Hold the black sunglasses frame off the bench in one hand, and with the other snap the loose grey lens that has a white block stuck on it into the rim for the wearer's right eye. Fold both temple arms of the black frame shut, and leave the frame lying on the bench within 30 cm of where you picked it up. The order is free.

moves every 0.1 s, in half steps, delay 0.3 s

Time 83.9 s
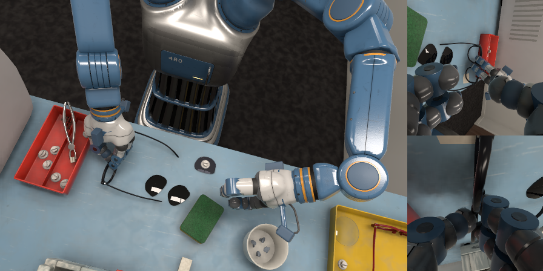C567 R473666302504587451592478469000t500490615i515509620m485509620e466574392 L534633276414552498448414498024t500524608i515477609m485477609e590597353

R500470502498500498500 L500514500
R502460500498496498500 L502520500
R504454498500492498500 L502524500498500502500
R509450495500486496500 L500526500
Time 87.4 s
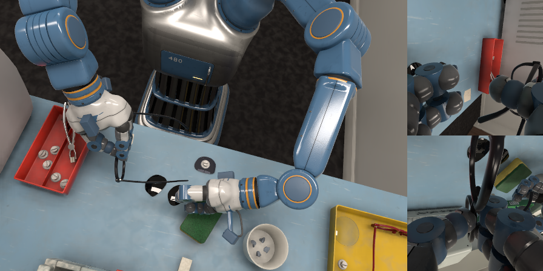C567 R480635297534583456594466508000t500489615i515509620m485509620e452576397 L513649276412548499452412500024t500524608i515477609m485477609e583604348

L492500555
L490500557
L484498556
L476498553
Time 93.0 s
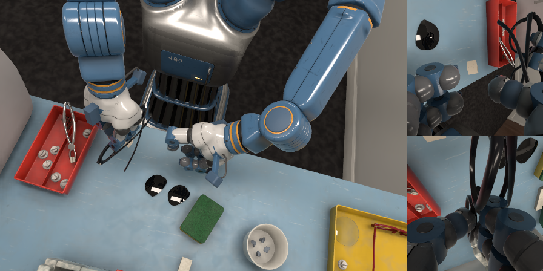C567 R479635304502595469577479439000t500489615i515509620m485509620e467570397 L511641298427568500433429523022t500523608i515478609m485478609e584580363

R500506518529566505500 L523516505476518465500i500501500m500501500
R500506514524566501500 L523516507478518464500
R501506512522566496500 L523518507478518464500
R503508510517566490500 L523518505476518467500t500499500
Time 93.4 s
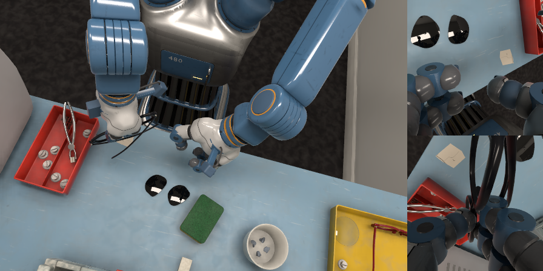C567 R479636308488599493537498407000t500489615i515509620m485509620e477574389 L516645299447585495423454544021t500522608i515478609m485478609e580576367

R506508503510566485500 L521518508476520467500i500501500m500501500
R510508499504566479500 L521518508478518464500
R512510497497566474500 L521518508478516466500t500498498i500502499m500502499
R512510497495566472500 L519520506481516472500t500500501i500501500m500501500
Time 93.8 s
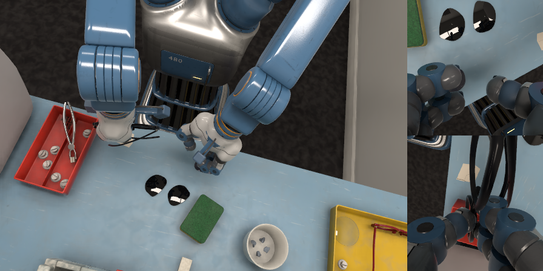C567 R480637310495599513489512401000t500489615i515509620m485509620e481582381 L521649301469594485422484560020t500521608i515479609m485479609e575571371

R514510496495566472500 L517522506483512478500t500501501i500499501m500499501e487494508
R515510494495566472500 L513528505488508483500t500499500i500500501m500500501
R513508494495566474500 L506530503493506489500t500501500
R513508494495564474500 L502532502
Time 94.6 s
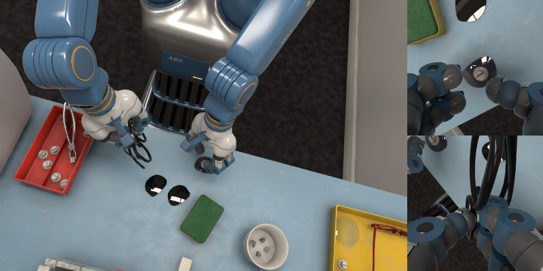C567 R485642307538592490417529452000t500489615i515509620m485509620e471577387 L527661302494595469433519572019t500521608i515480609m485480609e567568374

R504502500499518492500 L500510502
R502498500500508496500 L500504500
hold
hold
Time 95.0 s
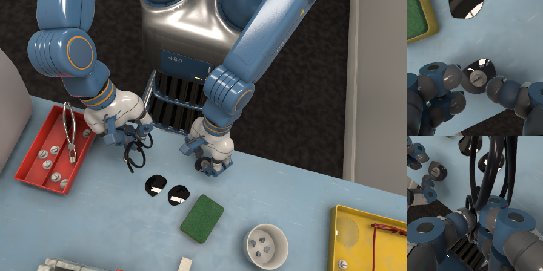C567 R487643307543587476411538477000t500489615i515509620m485509620e468572393 L527665302494595469433519572019t500521608i515480609m485480609e566570372

R502500502
hold
L500502500
L500508500
L502516500500502498500
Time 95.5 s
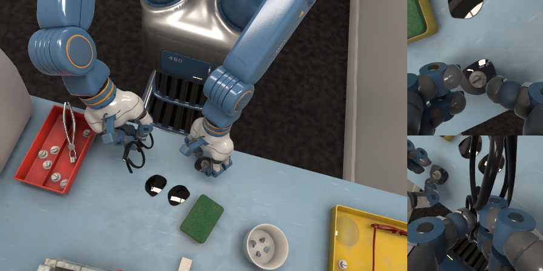C567 R487643307544586475411539479000t500489615i515509620m485509620e468572393 L527666302494595469433519572019t500521608i515480609m485480609e566570372

Rt500511492i500488494 L502520500500504498500
L502524498500504500500
L502524498500504500500
L502518500
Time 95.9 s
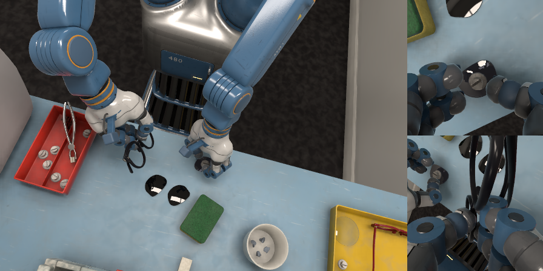C567 R487643307544586475411539479000t500489615i515509620m485509620e468572393 L527668302494595469434520572019t500521608i515480609m485480609e565571371

L500510500500502500500
hold
L500500500
hold
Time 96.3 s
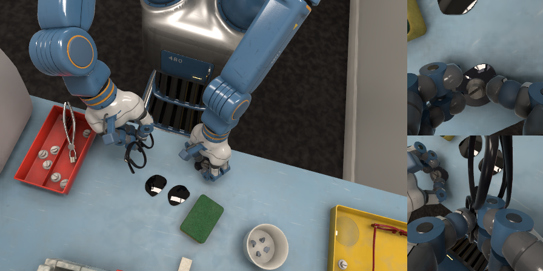C567 R487643307544586475411539479000t500489615i515508620m485509620e468572393 L527673301493595469436520574019t500521608i515480609m485480609e564573369

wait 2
L500500500
L500502500
hold
L500504500t500498501i500503500m500503500
Lt500496501i500505500m500505500
Li500505500m500505500
L502502500t500496501i500505500m500501500
Lt500495500i500506501m500500499
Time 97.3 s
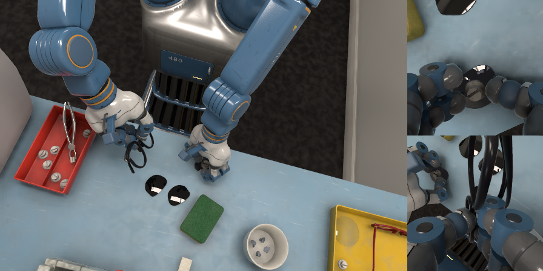C567 R487643307544586475411539479000t500489615i515508620m485509620e468572393 L527673301493595469436520574018t500521607i515480610m485480610e564573369

Lt500495500i500507502
Lt500495500i500507501
Ri501490494 Lt500495500i500506500
Lt500500499i500501499m500501500
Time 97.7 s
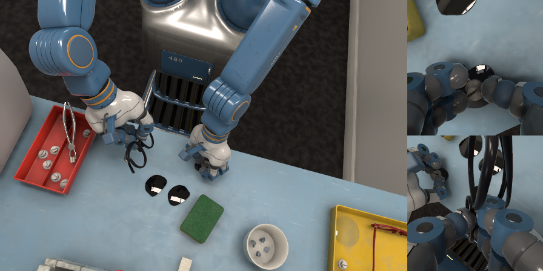C567 R487643307544586475411539479000t500489615i515508620m485509620e468572393 L527673301493595469436520574010t500516608i515486610m485482610e564573369

Lt500499498i500501498m500502499
Lm500504499
Lt500498498m500503499
Li500501500
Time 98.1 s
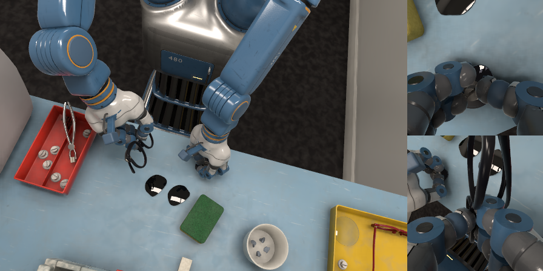C567 R487643307544586475411539479000t500489615i515508619m485509620e468572393 L527673301493595469436520574003t500512608i515492611m485481609e564573369

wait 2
Ri500492495m499487492 L500496500
L500488500
L498478500496504502500
L496468502492510503500t500499500i500499501m501501500
L492460503488518503500
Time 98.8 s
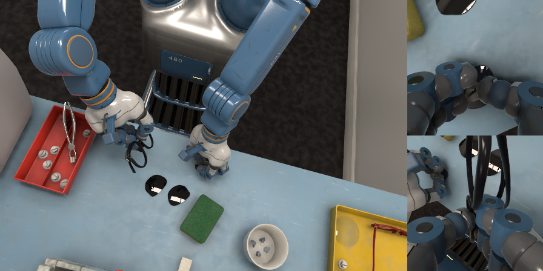C567 R487643307544586475411539479000t500489615i515507619m485509620e468572393 L527673301493595469436520574003t500513607i515492610m484483609e564573369

L488454501482528504500
L484452500472540505500
L480454502467548508500
L476456503465554510500m500502499
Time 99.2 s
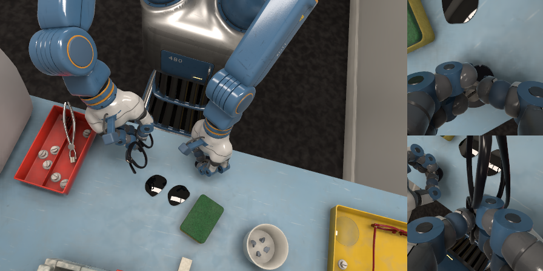C567 R487643307544586475411539479000t500489615i515507619m485509620e468572393 L526667301489593465441523578003t500513608i515492611m485483609e567570372

L476456501463556510500t500498498i500501500
L478458501463554508500
L478462503465552508500t500497498m500502499
L478466503469548510500i500502499
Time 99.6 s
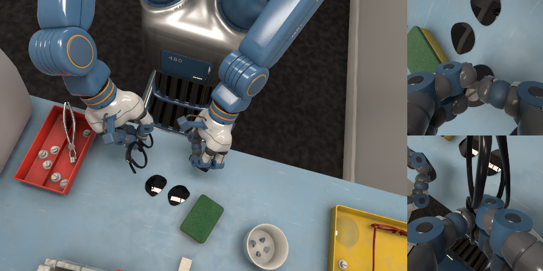C567 R487643307544586475411539479000t500489615i515507619m485509620e468572393 L522657302470582452469539586003t500513608i515492611m485483609e575566378

L480468500471546509500
L480468500471546507500t500497498m501503499
L480464498469548508500e606596460
L480462498467550510500t500497498e603626454
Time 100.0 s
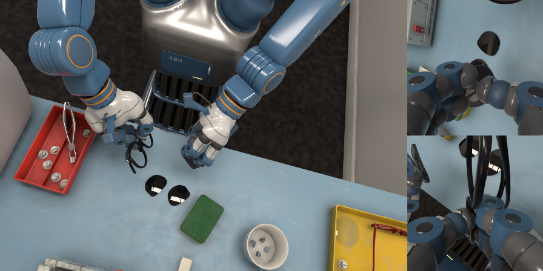C567 R487643307544586475411539479000t500489615i515507619m485509620e468572393 L517649302445566449499561579002t500513608i515493611m484483609e590569377

L478458499465552512500m501504498e593660447
L477456497463554512500
L475464495465550510500
L471476495471544507500
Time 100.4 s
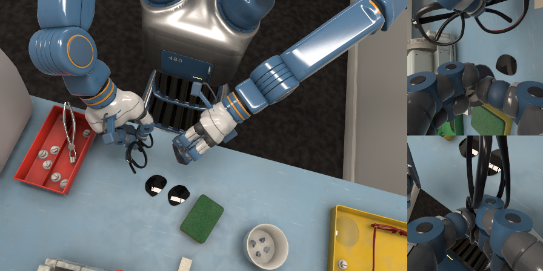C567 R487643307544586475411539479000t500489615i515507619m485509620e468572393 L512641302425552459521578559001t500512607i515494610m484483609e612589369

L465488496479534506500
L465500496486524504500
L469508493492512503500t500499499m501502499
L473512493496504502500t500499500i500499501
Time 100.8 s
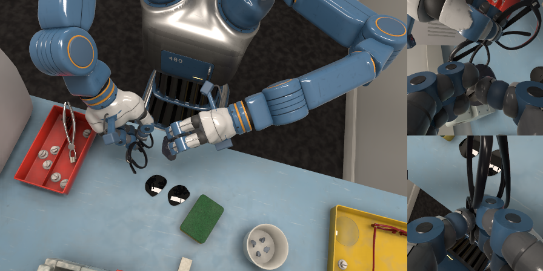C567 R487643307544586475411539479000t500489615i515508619m485509620e468572393 L507633301410538478531591528000t500511607i515494610m484484609e618622358

L479510496
L486506498
L494504499
hold
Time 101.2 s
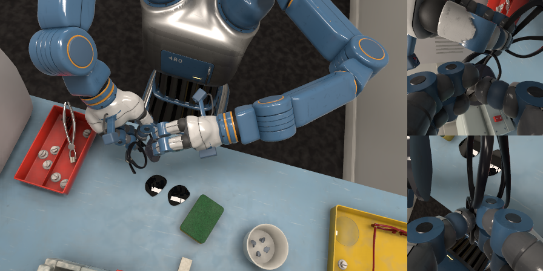C567 R487643307544586475411539479000t500489615i515508619m485509620e468572393 L500635299407534486531593518000t500512607i515494610m484484609e612630353

hold
hold
L498500502498500500500
L494504501496500502500
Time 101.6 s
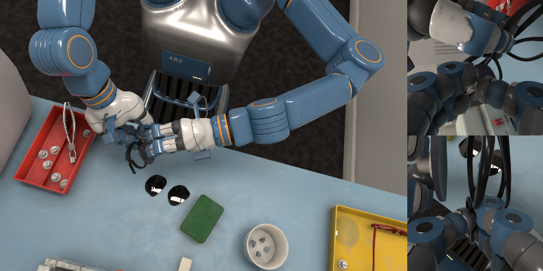C567 R487643307544586475411539479000t500489615i515508620m485509620e468572393 L498636299407534486531593518001t500512608i515493611m484484609e610630352

L490508501497498506500
L488508501495498509500
Rt500512492i501492496m498487493 L490506501495498509500
L492504501497500506500
L494504501
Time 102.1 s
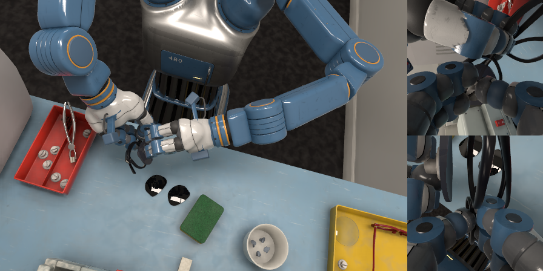C567 R487643307544586475411539479000t500489615i515508620m485509620e468572393 L497637299406532484529594516001t500512608i515493611m484484609e610632352

L494504499
hold
L496502500
L498502500
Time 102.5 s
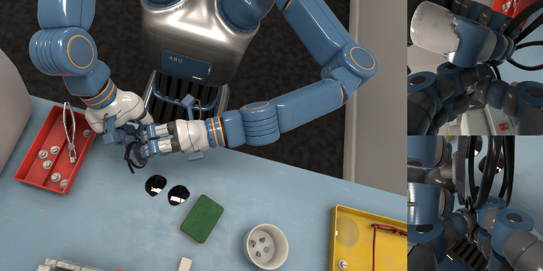C567 R487643307544586475411539479000t500489615i515509620m484509620e468572393 L495638299405527483525596514001t500512608i515493611m484484609e610635351

L500502498
hold
L502500500500498500500
L500500500500496496500
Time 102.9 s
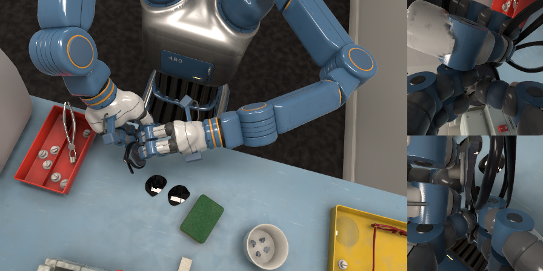C567 R487643307544586475411539479000t500489615i515509620m484509620e468572393 L494639298405527483525596514001t500512608i515493611m484484609e609635351

L498500500499494490500
Ri501490495 L496500502499492488500
L496500502497490490500
L496500500497492490500
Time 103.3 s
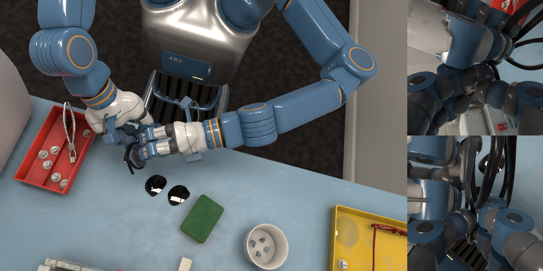C567 R487643307544586475411539479000t500489615i515509620m484508620e468572393 L494639298406528482526596514001t500512608i515493611m484484609e609634351

L496500500499494492500
L494502501
L492502501e494502497
Re506498499
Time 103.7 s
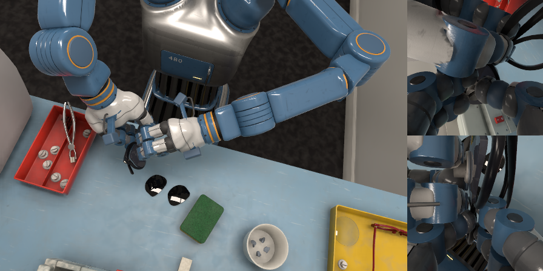C567 R487643307544586476411539479000t500489615i515509620m484508620e468572393 L494639298409535476532594514001t500512608i515493611m484484609e609623352

hold
L504496502
L508496503
L508494503
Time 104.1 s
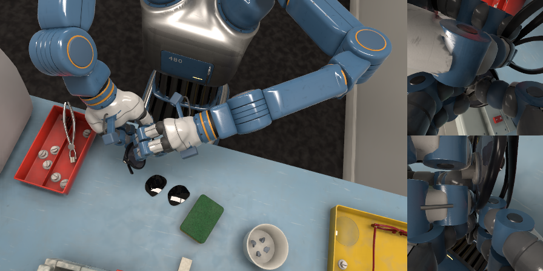C567 R487644307544586475411539479000t500489615i515509620m484508620e469572393 L492640298410536475533593515001t500512608i515493611m484484609e608621351

L508494503
L506496503
Lt500498498i500501499
R496500500 L502498502t500497498m500503499
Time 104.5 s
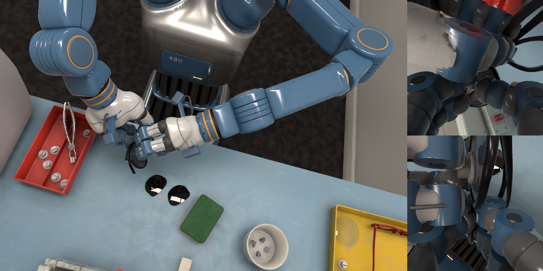C567 R487643307544586476411539479000t500489615i515508620m484509620e469572393 L493639298410536475533593515001t500512608i515493611m484484610e609621352

hold
Lm500502499
Lt500499499m500501499
Lt500501500i500499501m500499500
